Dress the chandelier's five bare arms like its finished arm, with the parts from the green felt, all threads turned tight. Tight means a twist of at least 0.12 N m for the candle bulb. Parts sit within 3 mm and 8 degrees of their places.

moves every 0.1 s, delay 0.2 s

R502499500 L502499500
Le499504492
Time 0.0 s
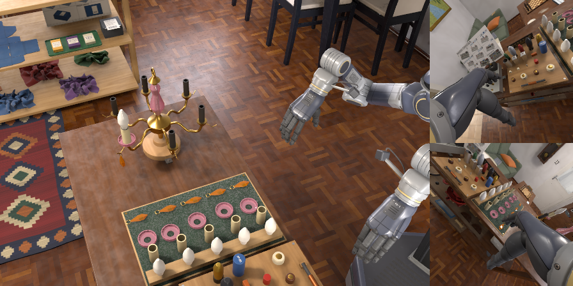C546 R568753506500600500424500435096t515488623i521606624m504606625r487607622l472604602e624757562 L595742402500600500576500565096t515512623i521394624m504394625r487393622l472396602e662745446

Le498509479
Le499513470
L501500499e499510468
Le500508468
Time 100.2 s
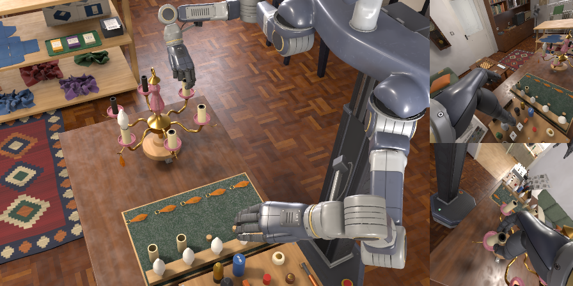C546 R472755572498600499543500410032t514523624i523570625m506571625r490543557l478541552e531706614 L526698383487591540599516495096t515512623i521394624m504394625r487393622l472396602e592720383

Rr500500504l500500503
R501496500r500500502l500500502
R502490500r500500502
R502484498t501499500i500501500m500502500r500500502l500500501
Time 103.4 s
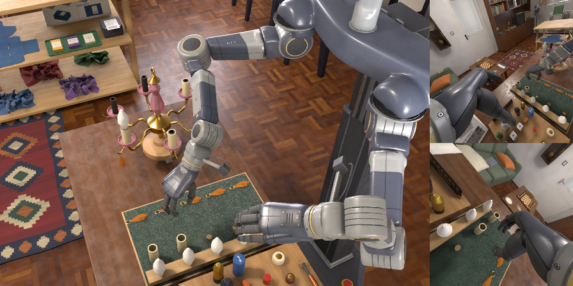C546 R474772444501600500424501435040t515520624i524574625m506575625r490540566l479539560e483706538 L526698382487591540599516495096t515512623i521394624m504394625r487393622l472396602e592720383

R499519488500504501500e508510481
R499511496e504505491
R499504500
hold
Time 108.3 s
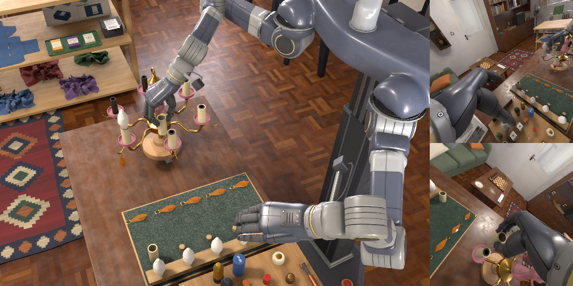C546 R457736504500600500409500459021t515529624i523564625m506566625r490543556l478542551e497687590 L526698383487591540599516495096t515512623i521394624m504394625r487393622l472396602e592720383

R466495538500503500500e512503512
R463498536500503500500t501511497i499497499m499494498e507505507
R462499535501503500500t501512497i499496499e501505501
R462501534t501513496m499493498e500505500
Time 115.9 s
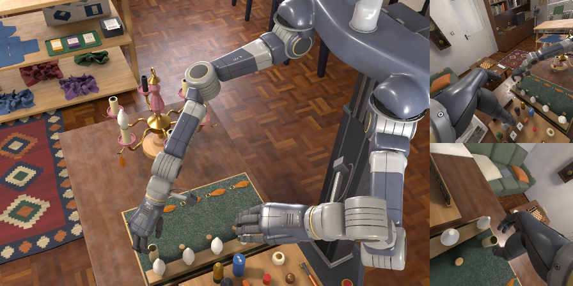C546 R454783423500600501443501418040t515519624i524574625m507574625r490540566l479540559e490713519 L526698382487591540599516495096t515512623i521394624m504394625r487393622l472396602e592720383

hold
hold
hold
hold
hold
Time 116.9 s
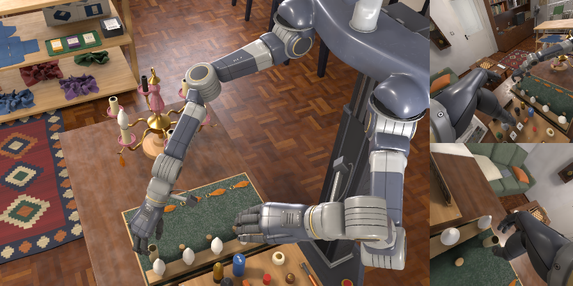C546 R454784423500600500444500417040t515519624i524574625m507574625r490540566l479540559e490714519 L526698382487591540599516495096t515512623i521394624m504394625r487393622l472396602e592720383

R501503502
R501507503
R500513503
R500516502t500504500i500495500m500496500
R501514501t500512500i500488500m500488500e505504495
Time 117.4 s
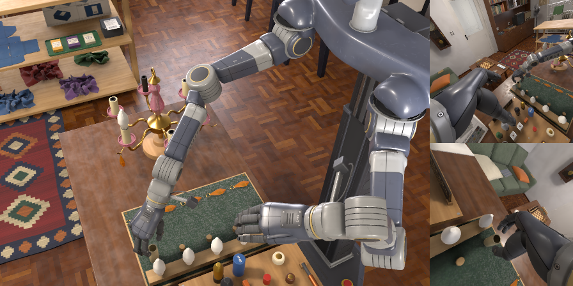C546 R454787424500600500444500417040t515519624i524574625m507574625r490540566l479540559e491715519 L526698382487591540599516495096t515512623i521394624m504394625r487393622l472396602e592720383

R501509502500500501500t500505499i500498499m500498499
Rt500501500i500497500m500498500
Rt500500499i500498500m500499500
R501499501t500507499i499494499m500494499r500500499
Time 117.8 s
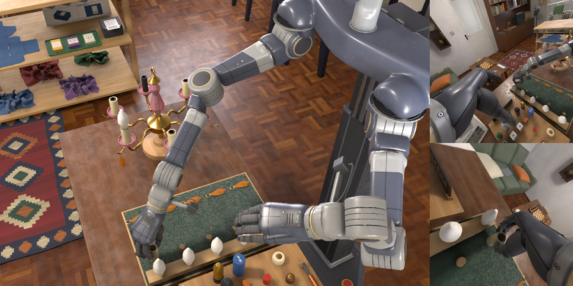C546 R454792424500600500444500417026t515527624i524568625m507568625r490540566l479540559e492717517 L526698382487591540599516495096t515512623i521394624m504394625r487393622l472396602e592720383

Rt500502500i500497500m500497500r499500500
Rt500499500i500499500m500499500
Rt501505499i499497499m499497499r500500499l500500499
R501498502t501511497i499494498m499495498r500500497l500500497
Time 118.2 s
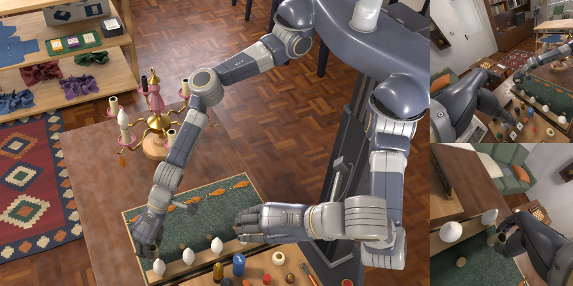C546 R454792424500600500444500417023t515527624i524565625m507566625r490540566l479540559e492718517 L526698382487591540599516495096t515512623i521394624m504394625r487393622l472396602e592720383

R501493502t501513497m500494498
R500486502t501513497i499494499r500500497l501500497
R497479505m500494498r500500497
R493473510i499493498l501501498
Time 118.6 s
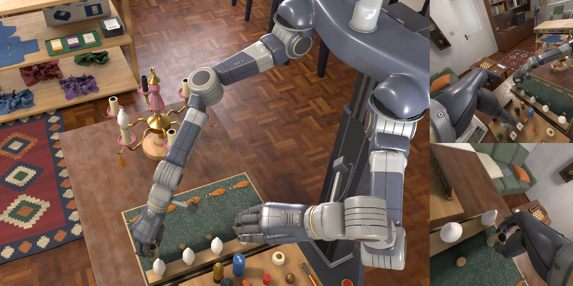C546 R454791424500600500444500417021t515528624i524564625m506564625r490540563l479540557e492717517 L526698382487591540599516495096t515512623i521394624m504394625r487393622l472396602e592720383

R484469518500502500500r500501497l500500498
R476467526500504500500e489484520
R471468531500505499500r500501497l500500498e490484521
R469471533500505499500e493487522
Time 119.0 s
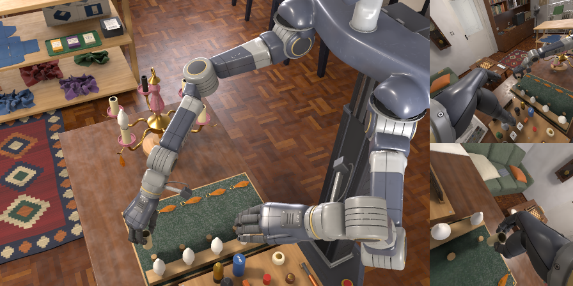C546 R448778429499600500442500419020t515528624i524563625m506564625r490540560l479540554e488713523 L526698382487591540598516495096t515512623i521394624m504394625r487393622l472396602e592720383

R468472534500506500500e494488520
R468473534500506500500t500512497r500501499l500501499e495489517
R468474534500506500500e496489515
R467475535500506500500e497489513
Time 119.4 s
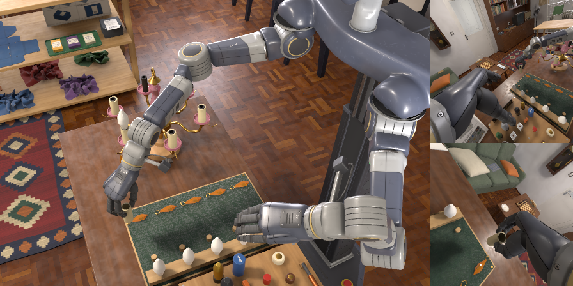C546 R434766443500600500435500424020t515528624i524563625m506564625r490541557l479540552e484706533 L526698382487591540599516495096t515512623i521394624m504394625r487393622l472396602e592720383

R467475536500507500500r500501499l500501499
R467476536500507500500
R469477537500507500500
R471477538500507500500
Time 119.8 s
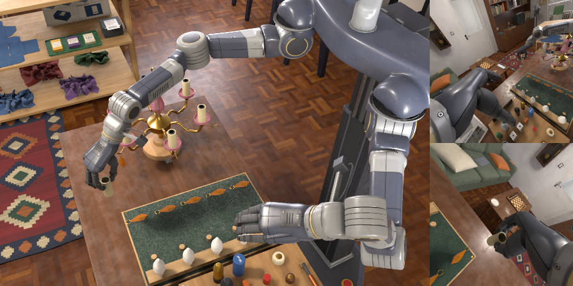C546 R418755458500600500428500431020t515528624i524563625m506564625r490542556l478542551e482701541 L526698382487591540599516495096t515512623i521394624m504394625r487393622l472396602e592720383

R473477540500507500500e500487510
R476478543501507500500
R480479546501507501500
R485481548500507500500
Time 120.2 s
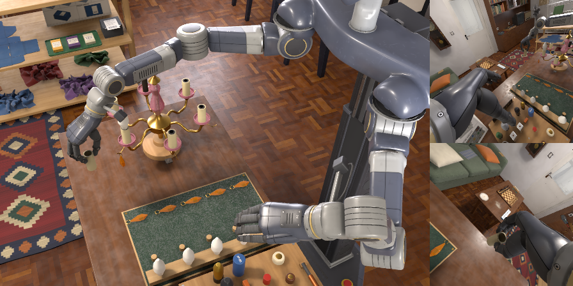C546 R405745475500600500421500439020t515528624i524563625m506564625r490543556l478542551e482696546 L526698382487591540599516495096t515512623i521394624m504394625r487393622l472396602e592720383

R491483551500507500500
R496484552500507500500e506492532
R502487552500508500500e508492536
R508490552500507500500e510496538
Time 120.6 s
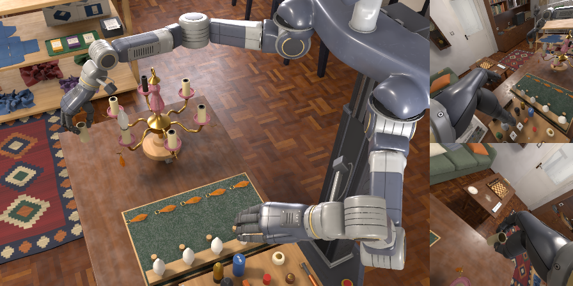C546 R399737497500600500415500448020t515528624i524563625m506564625r490543556l478542551e483693556 L526698382487591540599516495096t515512623i521394624m504394625r487393622l472396602e592720383

R514493551500507500500e514499540
R518494550500507500500e519499541
R522497549500507500500e522501541
R526499548500507499500e525501539
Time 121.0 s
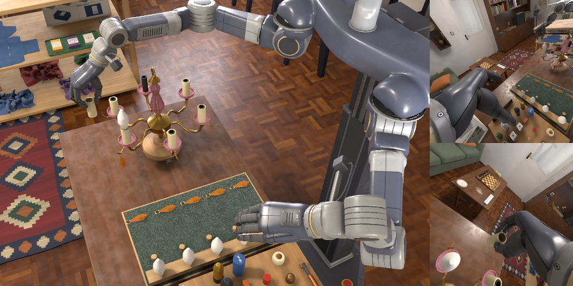C546 R402733520499600500409500458020t515528624i524563625m506564625r490543556l478542551e488691575 L526698383487591540599516495096t515512623i521394624m504394625r487393622l472396602e592720383

R528500546500506499500e528501537
R529501546500506500500e530501535
R529502545500506500500e532503531
R529503545500506499500e532504527
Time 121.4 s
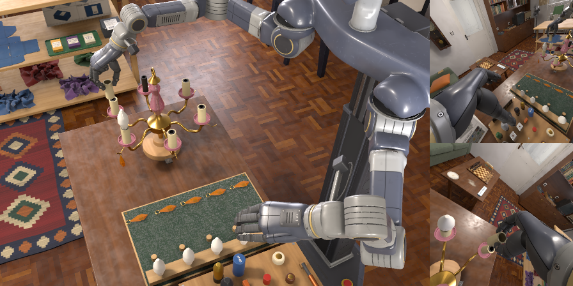C546 R413733541499600500405499468020t515528624i524563625m506564625r490543556l478542551e500691594 L526698383487591540599516495096t515512623i521394624m504394625r487393622l472396602e592720383

R529503545500506499500t502513497e536504526
R529504544500505499500e535505522
R527506541500504499500e533508518
R523507536500504500500e530506514
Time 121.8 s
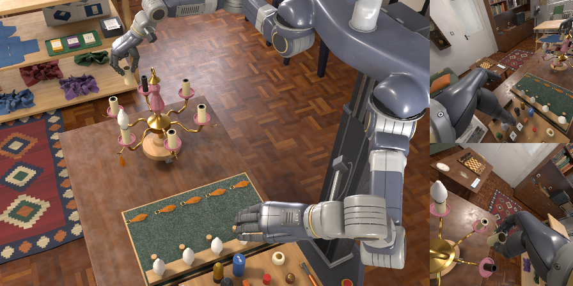C546 R426734562499600500403499477020t515528624i524563625m506564625r490543556l478542551e516692608 L526698383487591540599516494096t515512623i521394624m504394625r487393622l472396602e592720383

R516509524
R509508513
R505505505
R502501501
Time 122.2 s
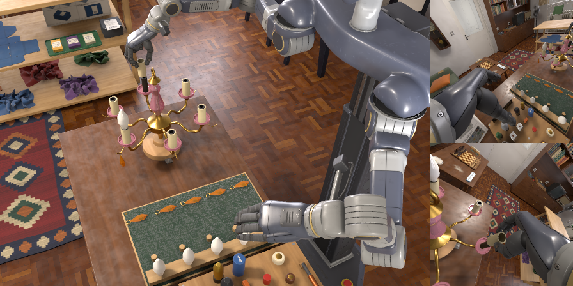C546 R434738575499600500402499481020t515528624i524563625m506564625r490543556l478542551e529696614 L526698383487591540599516494096t515512623i521394624m504394625r487393622l472396602e592720383

hold
hold
hold
hold
hold
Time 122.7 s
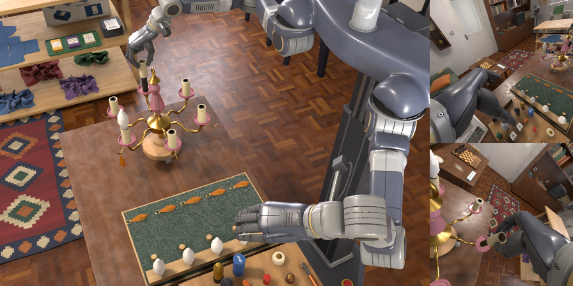C546 R434739576500600500402500481020t515528624i524563625m506564625r490543556l478542551e531697615 L526698383487591540599516495096t515512623i521394624m504394625r487393622l472396602e592720383

R502499499
hold
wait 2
R500502500
R499504500501500499500
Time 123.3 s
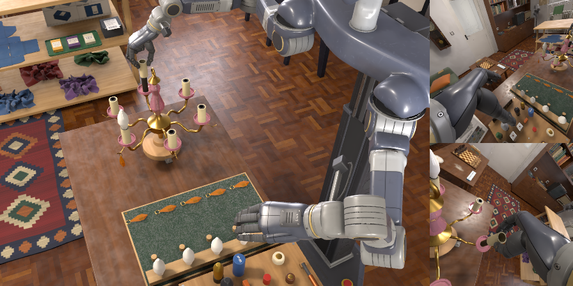C546 R435739576500600500402500481020t515528624i524563625m506564625r490543556l478542551e531696615 L526698383487591540599516495096t515512623i521394624m504394625r487393622l472396602e592720383

R500504500
R501504500
R501504500
R501503500
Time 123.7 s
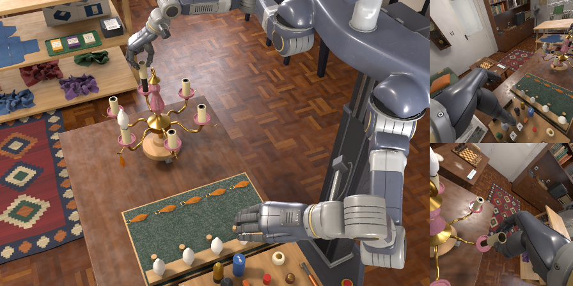C546 R434740576501600501402501481020t515528624i524563625m506564625r490543556l478542551e530697614 L526698383487591540599516495096t515512623i521394624m504394625r487393622l472396602e592720383

hold
R501500500
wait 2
R501505500
R502513500
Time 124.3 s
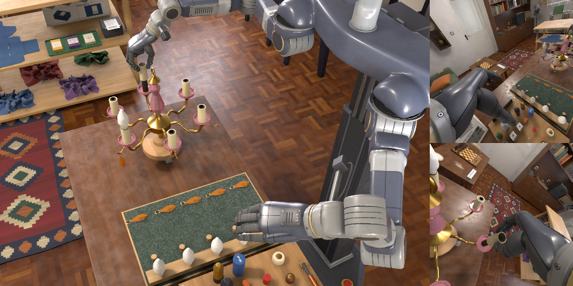C546 R434742576501600501402501481020t515528624i524563625m506564625r490543556l478542551e530698614 L526698383487591540599516495096t515512623i521394624m504394625r487393622l472396602e592720383

R502522500e501510499
R501527501t500510497i499496499m500496498e500513498
R501524501t500503500i500499500m500499500e500512498
R501517500t500499500i500501500m500501500
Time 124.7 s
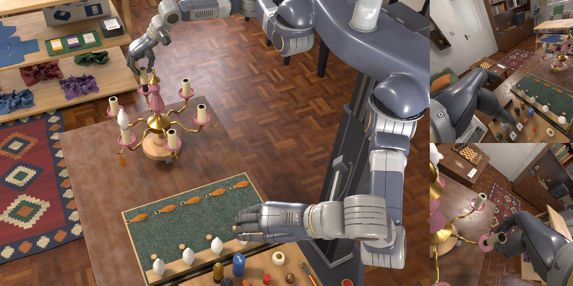C546 R434748576501600501402501481020t515528624i524563625m506564625r490543556l478542551e530701614 L526698383487591540599516495096t515512623i521394624m504394625r487393622l472396602e592720383

R501507500t500498500i500502500m500502500
Rt500497500i500503500m500503500
R502499500t500496500i500504500m500504500
Rt500495500i500507500m500506500r500500503l501498504
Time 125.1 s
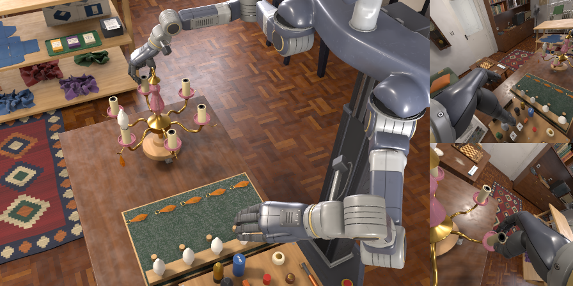C546 R434756576501600501402501481024t515527624i524565625m506566625r490543556l478542551e531705614 L526698383487591540599516495096t515512623i521394624m504394625r487393622l472396602e592720383

Rt500496500r500499504l500499503
Rr500498507l501498506
R501498500r500499504l500499503
R501493500r500501503l500500503
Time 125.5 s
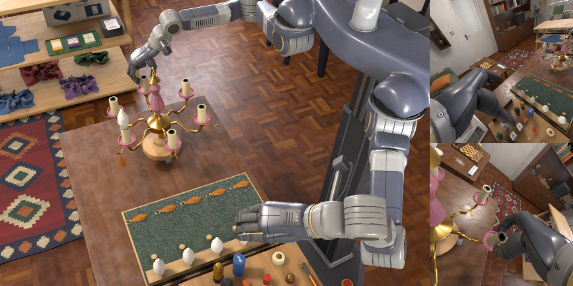C546 R434756576501600501402501481035t515522624i524572625m506572625r490542559l478540553e531705614 L526698383487591540599516495096t515512623i521394624m504394625r487393622l472396602e592720383

R501485499r500500502l500500502
R500472497r500499503
R500461493500501500500e492478500
R499458482500504500500l501500501e487472498
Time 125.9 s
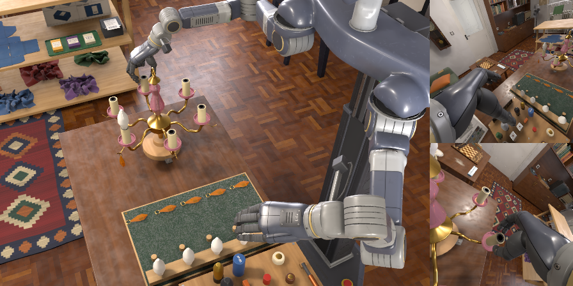C546 R434753576501600501402501481037t515521624i524573625m506573625r490542564l478540558e531703614 L526698383487591540599516495096t515512623i521394624m504394625r487393622l472396602e592720383

R497460470500507500500e479472493
R496464462500509500500e475474489
R496469458500509500500e472474485
R495473455500509500500e467477479
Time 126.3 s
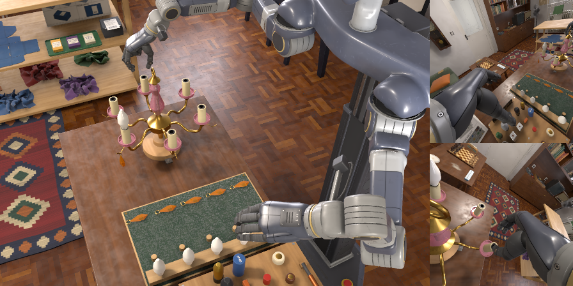C546 R433735568501600501401501487037t515521624i524573625m506573625r490540566l479539559e525693613 L526698383487591540599516495096t515512623i521394624m504394625r487393622l472396602e592720383

R495476453500510500500e466477475
R496481456500510500500e468480473
R498486461499508500500e473485474
R500492472499506500500
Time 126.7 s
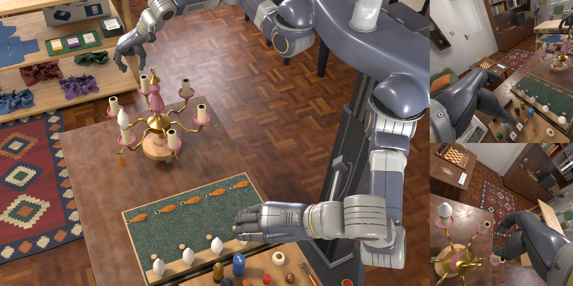C546 R431723548501600501400501502037t515521624i524573625m506573625r490540566l479540559e512681604 L526698383487591540599516495096t515512623i521394624m504394625r487393622l472396602e592720383

R501496484500504501500
R501498493
R501499498500500500500
R501499501
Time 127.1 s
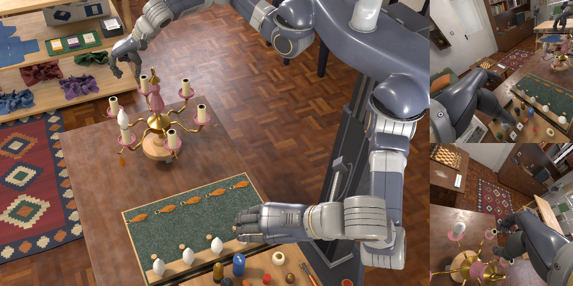C546 R430719535500600500401500512037t515521624i524573625m506573625r490540566l479540559e503677595 L526698382487591540599516495096t515512623i521394624m504394625r487393622l472396602e592720383

hold
hold
hold
Rt500499500i499502500
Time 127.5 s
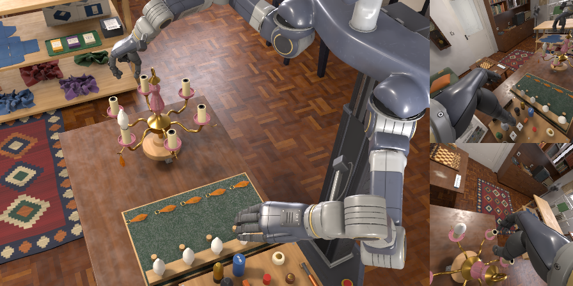C546 R430719534501600501401500512037t515521624i524573625m506573625r490540566l479540559e503677595 L526698383487591540599516495096t515512623i521394624m504394625r487393622l472396602e592720383

Rt500492502i498510502m499491495
Rt500481501i495521501m499475477
Rt501473499i495525499m500474462
Rt501476497i496521497m499483462
hold
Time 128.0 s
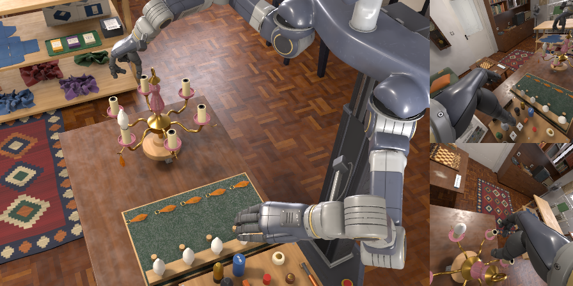C546 R430719534501600501401500512049t515508626i521589627m506554610r490540566l479540559e503677595 L526698383487591540599516495096t515512623i521394624m504394625r487393622l472396602e592720383

Ri497505498m501498490
Rm501500494
hold
R501499499t500510502i499496501
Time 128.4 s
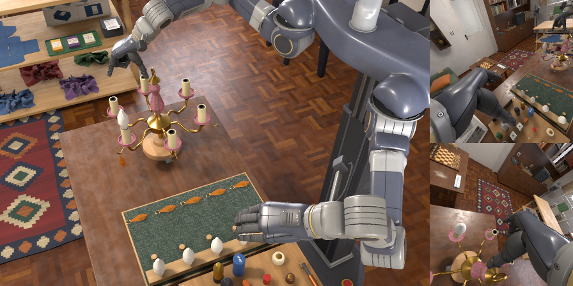C546 R430719534501600501401500512070t515488623i517604624m506543578r490540566l479540559e503677595 L526698383487591540599516495096t515512623i521394624m504394625r487393622l472396602e592720383

R502499494500501500500t500516501i499488501e493506494
R502499486500503500500t499516497e487510488
R504500473500506500500t500511493i500493498
R506502462500508500500t500511485i500493489
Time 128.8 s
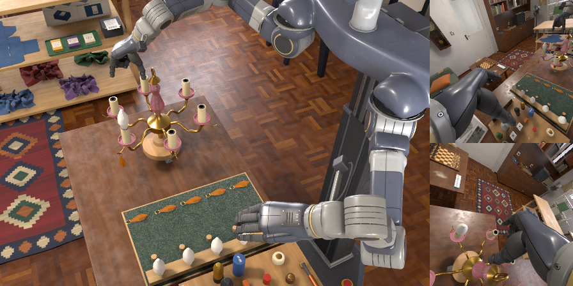C546 R430719532501600501401501513053t515501624i515593627m506544575r490540566l479540559e502678594 L526698383487591540599516495096t515512623i521394624m504394625r487393622l472396602e592720383

R510508456500510501500t501509486i501489483
R514515454500511501500t501511490i501490485e478497462
R518521456500511500500t500504496i501490492e480496459
R520525460500511500500t500502498i500497497e482503459
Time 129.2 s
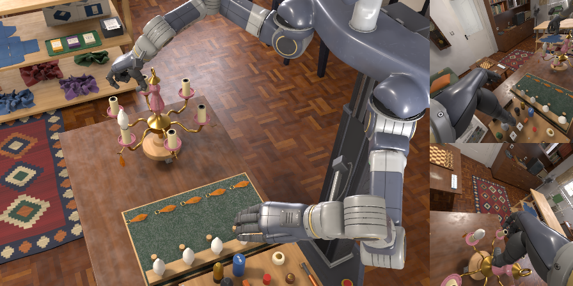C546 R433722515500600500404500526032t516515609i516580612m506544575r490540566l479540559e493679582 L526698382487591540599516495096t515512623i521394624m504394625r487393622l472396602e592720383

R521529463500512500500t501504499i501496499e484512460
R522532466500512500500t500502499m500500499e486517459
R522535469500511500500t500504499i501496499m500500497r500500498l500500499e489520460
R522536471499511500500t500498500i500499500m499500500r499500500l500500501e492522461
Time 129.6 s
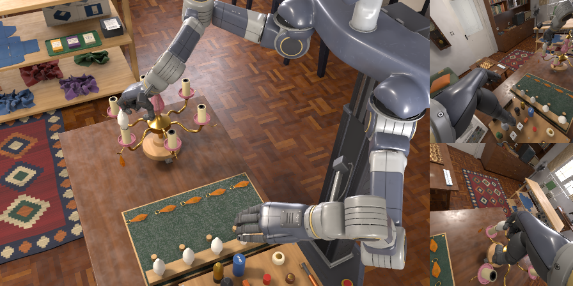C546 R442734497500600500410500543023t517521606i517573607m506544575r490540566l479540559e485680564 L526698382487591540599516495096t515512623i521394624m504394625r487393622l472396602e592720383

R522538473499511500500t500501500i500497500m500500499r500500499l500499500e495524461
R521540474500511500500t500501501i499500501m500500501r500500501l500500501e498523461
R519541476500510500500t500502500i500497500
R517542478500510500500i500501500m500500501
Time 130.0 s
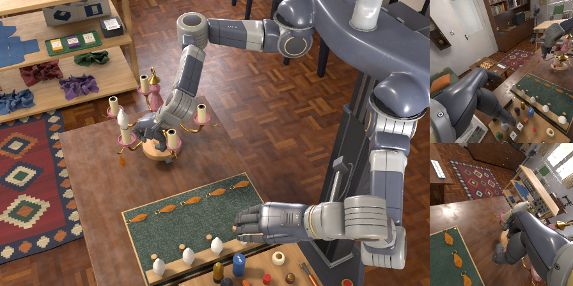C546 R452751484500600500419500558020t516522606i517570607m506544573r490540565l479539559e482689547 L526698382487591540599516495096t515512623i521394624m504394625r487393622l472396602e592720384

R516545481500510500500i500501500
R514547484499510500500e509527470
R511548487499509500500e512527472
R509548490500508500500e514528475
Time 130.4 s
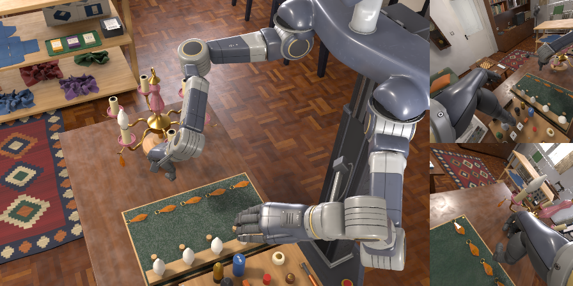C546 R459771474501600501429500570019t516523606i517571607m506544574r490540566l479539560e483702532 L526698382487591540599516494096t515512623i521394624m504394625r487393622l472396602e592720383

R506546494500508501500e514525478
R504539496499506501500
R502527499499503500500
R501516501
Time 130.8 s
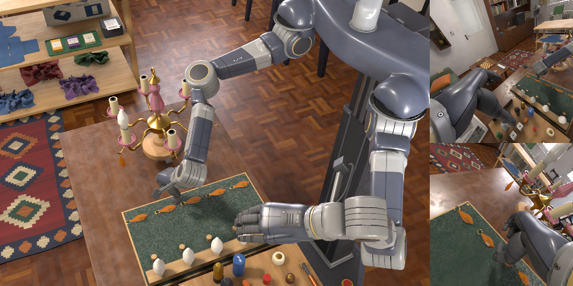C546 R462792469500600501439499579019t516523606i517571607m506544574r490540566l479539560e489714521 L526698382487591540599516495096t515512623i521394624m504394625r487393622l472396602e592720383

R501507501
hold
hold
hold
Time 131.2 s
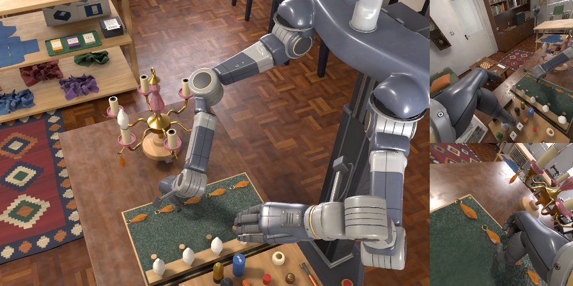C546 R463799469500600500440500580019t516523606i517571607m506544574r490540566l479539560e492718518 L526698382487591540599516495096t515512623i521394624m504394625r487393622l472396602e592720383

hold
R500499502
R499499503
hold
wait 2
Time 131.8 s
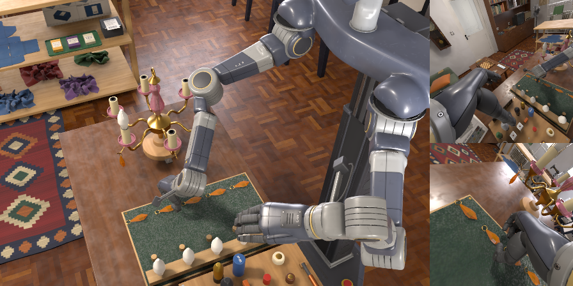C546 R462799469500600500440500580019t516523606i517571607m506544574r490540566l479539560e492718518 L526698382487591540599516495096t515512623i521394624m504394625r487393622l472396602e592720383

R500503501
R500507501
R500513502500501500500
R500517502
R501514501
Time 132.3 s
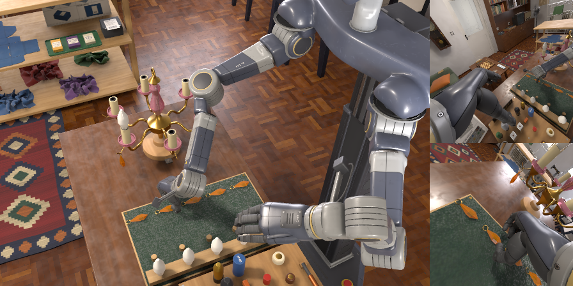C546 R462800469500600500440500580019t516523606i517571607m506544574r490540566l479539560e492719518 L526698382487591540599516495096t515512623i521394624m504394625r487393622l472396602e592720383

R501509501
hold
hold
R500499502t501504500i501496500
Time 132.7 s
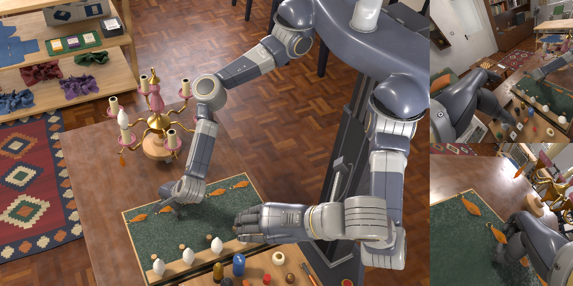C546 R462806469500600500441500580019t516523606i517571607m506544574r490540566l479539560e495722516 L526698382487591540599516495096t515512623i521394624m504394625r487393622l472396602e592720383

R500500502t501509500i501492500
Rt500502500i500498500m500500499r500500499l500500499
Ri500498500m500500501r499500500l500499500
Rt500497500m500500501
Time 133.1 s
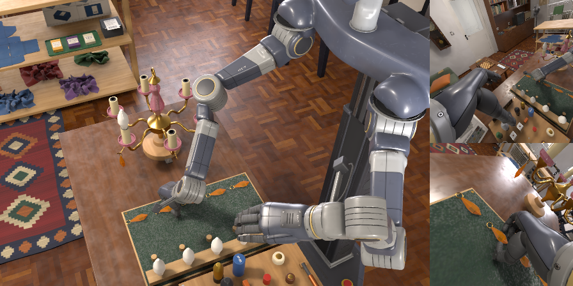C546 R462807470500600500441500580013t517527606i518567608m506544574r490540566l479539560e495723516 L526698382487591540599516495096t515512623i521394624m504394625r487393622l472396602e592720383

Rt500501500i500496499m500500498r500500499l500500499
Rt501505499i501493498m500500497r501500497l501500497
Rt500504500i500496500m500500501r500500501l501500500
Rt500501500i500500501m500500502r500500501
